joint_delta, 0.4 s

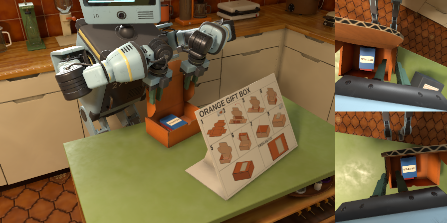R joints 134 27 -84 101 116 -103 -108, 429 -96 177, -18 -1 -98, -10 99 1, 25. L joints 136 25 -89 96 -58 103 -111, 430 89 176, -28 2 -96, 10 99 -1, 26. Torso joints 384. Base. Camera 1282 -754 762, -66 55 -51, 65 76 -2

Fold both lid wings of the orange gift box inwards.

R532607492479642549618509 L521602504485622460623508 B500500500
